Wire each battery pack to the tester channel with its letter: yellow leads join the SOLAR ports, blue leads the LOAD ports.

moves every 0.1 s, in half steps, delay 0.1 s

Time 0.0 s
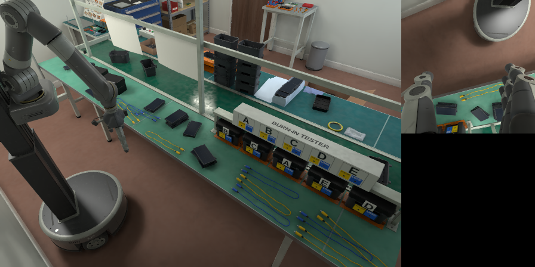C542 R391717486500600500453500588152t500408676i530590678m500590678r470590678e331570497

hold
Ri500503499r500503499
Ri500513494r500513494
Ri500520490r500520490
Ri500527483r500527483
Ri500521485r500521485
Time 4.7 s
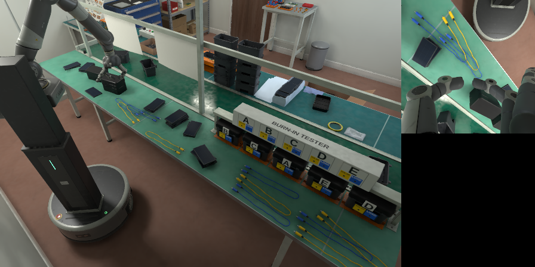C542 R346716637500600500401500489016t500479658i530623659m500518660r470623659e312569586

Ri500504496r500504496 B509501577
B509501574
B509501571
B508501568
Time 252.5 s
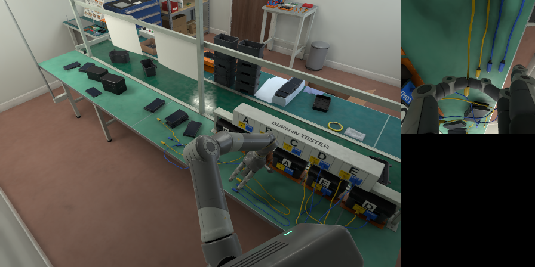C542 R555764461481597515427497432000t500487658i530605672m500509660r470600674e495656398

hold
R502476499500502500500
R505454497498510501500
R519458491495530503500
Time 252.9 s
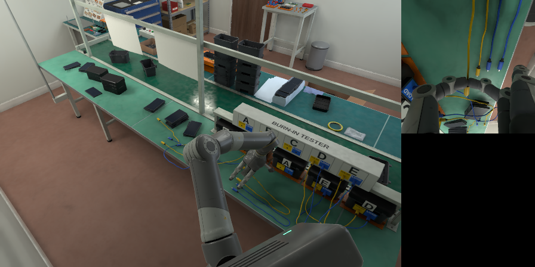C542 R555760461481597516426496433000t500487658i530606671m500509660r470599675e495654397

R535478486491550504500r500498500
R542498482490562508500t500505497i500502498m500492496r500497501
R544512481491564510500t500506497m500491495
R545518479491564510500t500506496m500490494r500498501
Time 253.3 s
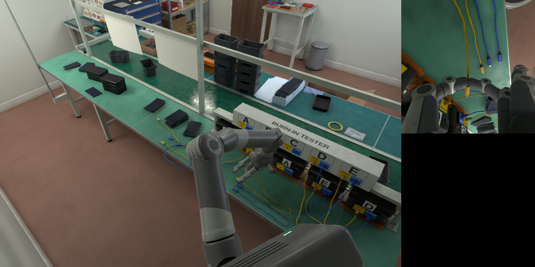C542 R563757458483597516406489467000t500487658i530605672m500508660r470597675e498651396

R544518481493566511500t500507496i500504497m500489494e522510510
R545516479495566511500t500508495i500505497m500488493
R545516479495564511500
R545516479499564512500
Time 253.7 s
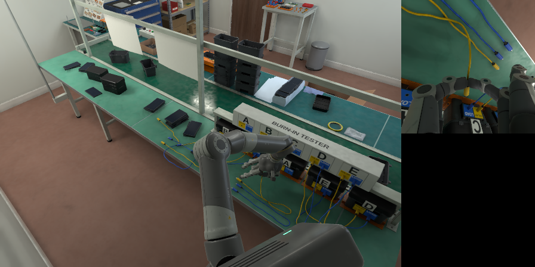C542 R573761453484597520404480518000t500487658i530604673m500508660r470595676e504652398

R544518483499562510500
R549522503500550508500
R552528522500534506500
R539524525501518504500
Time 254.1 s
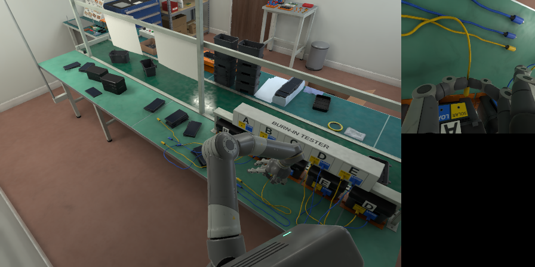C542 R584765453486596526421473556000t500487658i530608671m500508660r470595676e511654399

R520512518
R508502508
Rt500507496m500490494
Rt500505497m500493496r500499501
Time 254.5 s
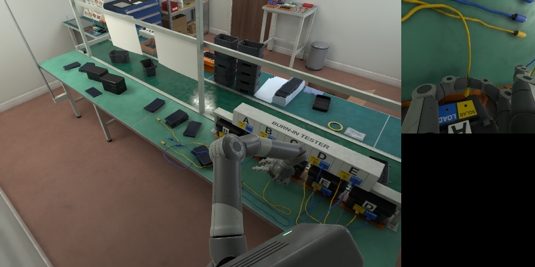C542 R588768456486595527425472560000t500487658i530608670m500508660r470595676e517658401

Rt500504498m500494497
Ri500501499r500501499
Rr500502499
Ri500502499
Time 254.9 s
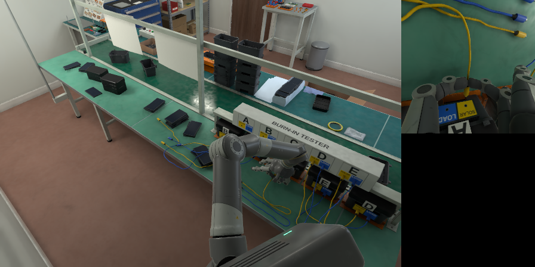C542 R588768456486595527424472559000t500487659i530607671m500508660r470595676e517658401

hold
R501498502
R508496510
R514492516
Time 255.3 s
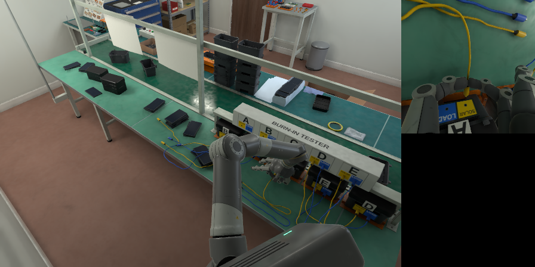C542 R588768456486595527424472559000t500487659i530609670m500508660r470597675e517658401

R518490519
R518492517
R512498516
R509506515
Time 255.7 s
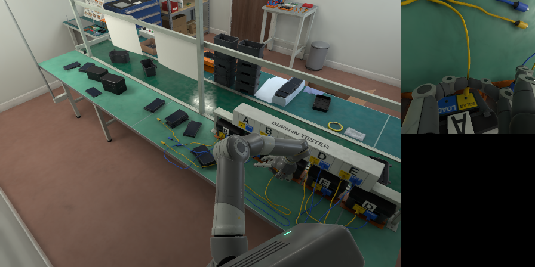C542 R592766460486595527424472559000t500487659i530609669m500508660r470597675e521659401

R507510514
R507510514
R506504510
R506498508i500501499r500503499
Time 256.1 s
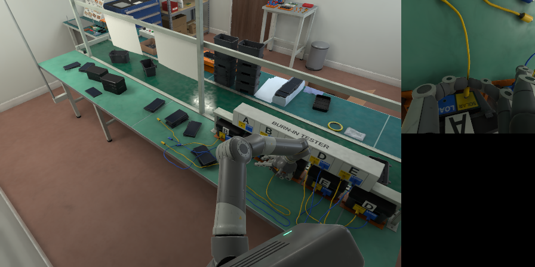C542 R593768463486595526424472559000t500487659i530609669m500508661r470597675e523662402

R506494508i500502498r500505497
R506492508r500507496
R510492511i500500499r500506496
R513494514t500505497i500497502m500493496
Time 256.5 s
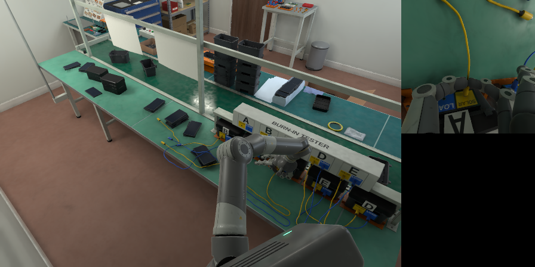C542 R594768464486595526424472559000t500487659i530610668m500508661r470603672e524662402

R514496516t500506496i500495503m500492495r500502499
R513496514m500491495
R510494515t500507496i500496502r500499501
Ri500496502m500490494r500497502
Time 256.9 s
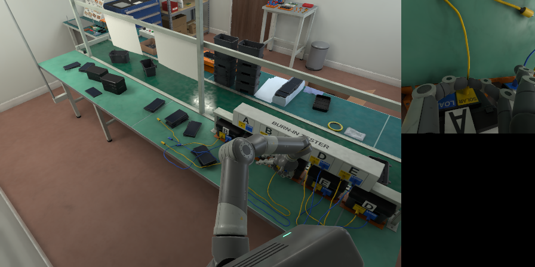C542 R595767465485596526424472559000t500487659i530606671m500509661r470606671e526663402

R510496515t500508495i500496502m500489493r500495503
Ri500495502m500488493r500495503
Ri500495503r500495503
Ri500495503r500495502
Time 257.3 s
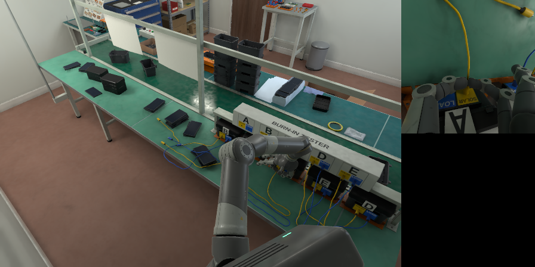C542 R595768465485596526424472559000t500487659i530600673m500509661r470601674e526663402

R509496513
R502496507i500497501r500497501
R496498499e485502502
R497498497501500498500t500505496i500506497m500493495r500507497e487502503
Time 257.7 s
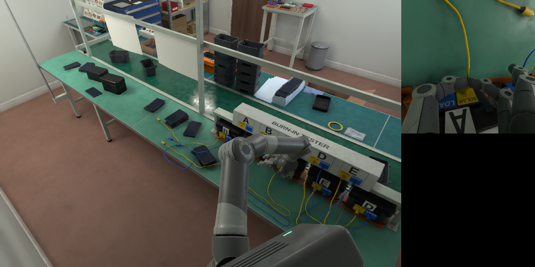C542 R595767465486595527425472560000t500487659i530596676m500509661r470596676e526663402

R497500497t500498498i500517491m500502498r500517491
Rt500493499i500522487m500509499r500521487
Rt500492499i500518487m500510500r500516489
Rt500494500i500513490r500513490
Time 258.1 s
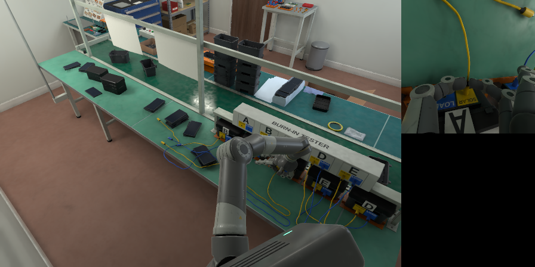C542 R595767465486595527424473560007t500483658i530614666m500513659r470614666e524663403

Ri500508493r500509493
hold
hold
Ri500504497
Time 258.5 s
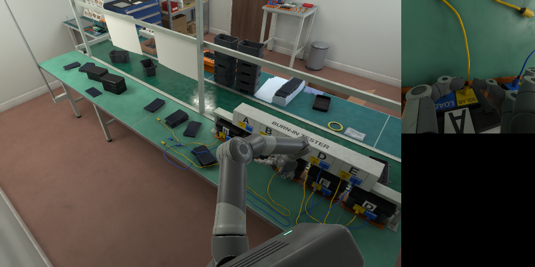C542 R594767465487595527424473560016t500479657i530622660m500519660r470624658e524663403

hold
Ri500503497
hold
R499498498
R487494486
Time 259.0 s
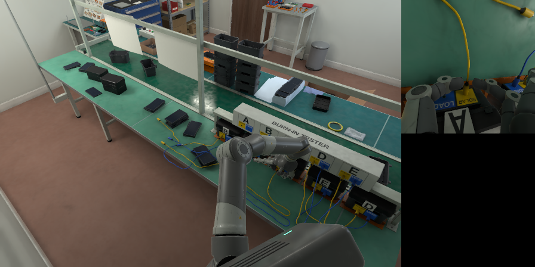C542 R594767465487595527424473560017t500479658i530625657m500519660r470624658e524663403

R474488472
R459472458500496500500
R449458449501490498500
R441452457500470494500
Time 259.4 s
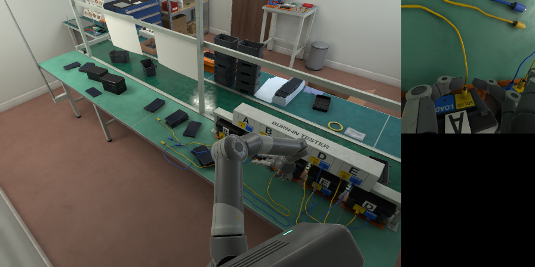C542 R589764459486595527424473559017t500479658i530625657m500519660r470624658e518657401

R435456472498448491500
R438470484497436489500
R441482488499434489500e456490488
R442490491503434490500
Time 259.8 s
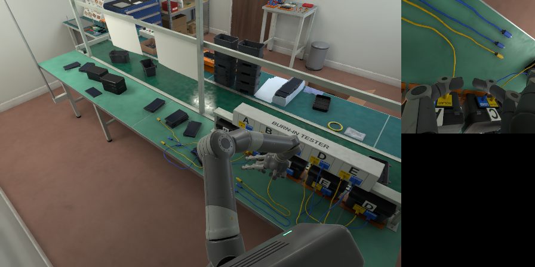C542 R576755452484596522407478529017t500479658i530625657m500519660r470624658e506648396

R443496489504434491500
R443500489505436489500
R443504489507436489500
R443510489508436492500
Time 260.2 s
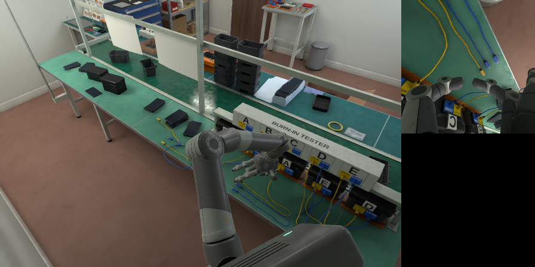C542 R563754449483597517403487479017t500479658i530625657m500519660r470624658e496646393

R447516490508438494500e465504493
R453518492507444496500
R459518491507454498500
R472512495504470499500
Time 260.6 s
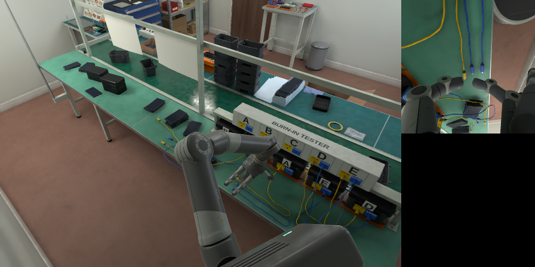C542 R551757447481597514423495436017t500479658i530625657m500519660r470624658e489646391

R486506496502484499500
hold
R500500500
hold
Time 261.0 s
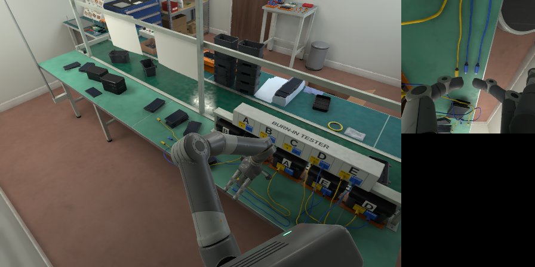C542 R547759446480597514434497425017t500479658i530625657m500519660r470624658e486646390

hold
hold
R500518500
R501540498499502502500
R499560498499504502500
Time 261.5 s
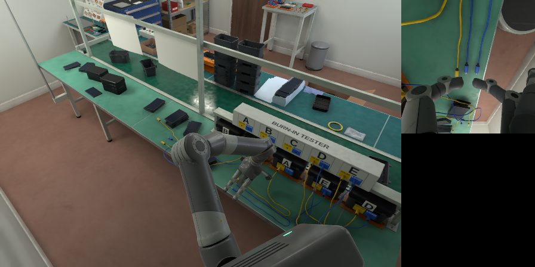C542 R547761446480597514434497425017t500479658i530625657m500519660r470624658e487647391

R499568498500504500500
R501560498500504500500
R501544498e500530515
R502530501
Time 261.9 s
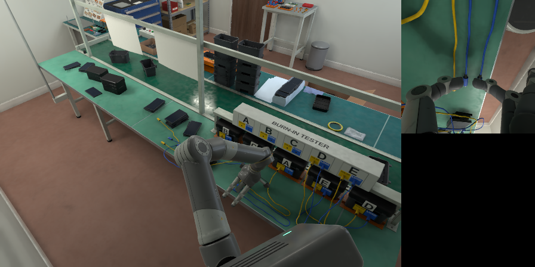C542 R547774446479597514432496427017t500479658i530625657m500519660r470624658e488654395

R501520502
hold
R502502501t500501500
R500502500
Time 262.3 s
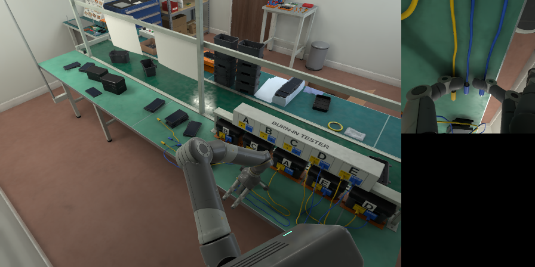C542 R547779446479597514432496427016t500479657i530625657m500519660r470624658e489658397

Rt500500501
hold
Rm500500501
hold
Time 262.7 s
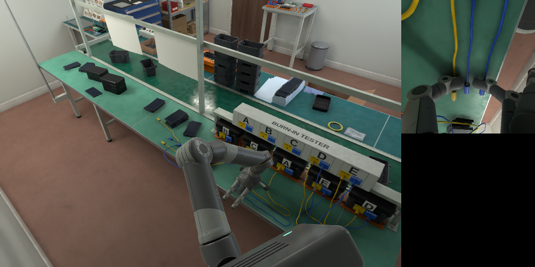C542 R547779446479597514432496427016t500480658i530625657m500519660r470624658e489658397

Rt500504501m500496501
Rm500495500
Rt500505500m500494500
Rt500504500m500494500
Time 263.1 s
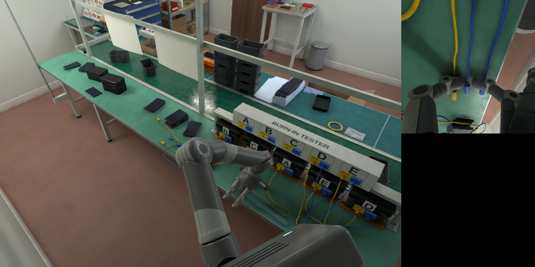C542 R547779446480597514432496427011t500481658i530625657m500516661r470624658e489658397

Rt500504500m500495500
Rt500504500m500494500
Rt500504500m500494500
Rt500504500m500498500
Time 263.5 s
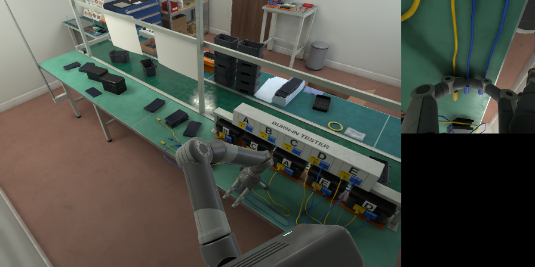C542 R547779446480597514432496427001t500485658i530625657m500509661r470624658e489658397

Rt500503498i500498502m500495497
Rt500504498i500494505m500493496r500498502
R499502498i500493506r500496503
R499494498i500493506r500496504
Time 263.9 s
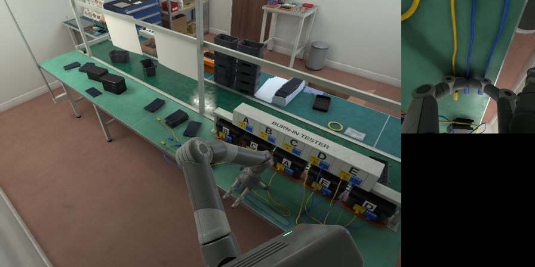C542 R547779446480597514432496427000t500486658i530623659m500508661r470623658e489658397

R498484499i500493505r500497503
R500474500r500495504
R500466500i500495504
R500454500i500492505r500496503
